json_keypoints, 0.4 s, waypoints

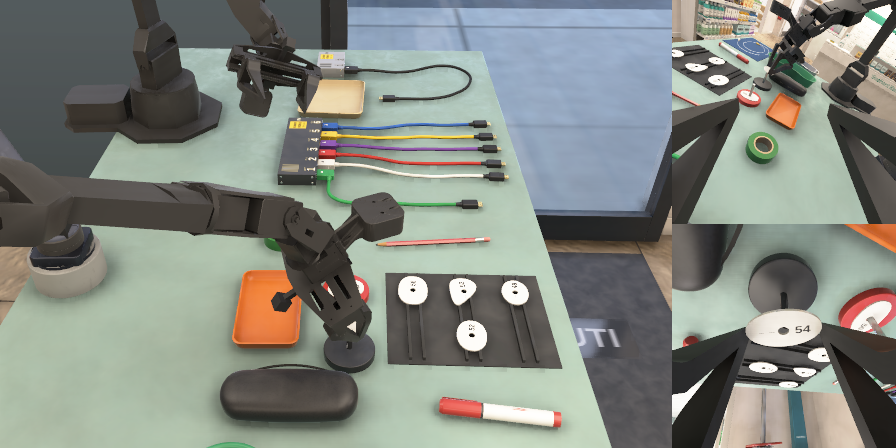R 395 -166 69, 37 20 -91, -39 92 4, 53. L 309 180 176, 16 -97 -18, -90 -22 37, 66. Camera 369 -737 647, 2 79 -61, 100 -3 -1
{"right": {"points": [350.4, -189.9, 178.2, 408.7, -200.3, 67.6, 380.3, -132.6, 70.7]}, "left": {"points": [289.5, 296.4, 197.4, 270.0, 170.6, 192.2, 347.6, 189.3, 160.0]}}

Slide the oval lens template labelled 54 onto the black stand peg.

{"right": {"points": [351.6, -186.6, 176.2, 410.2, -196.4, 66.1, 383.1, -130.5, 68.8]}, "left": {"points": [289.6, 296.6, 197.5, 270.2, 170.7, 192.4, 347.7, 189.4, 160.2]}}
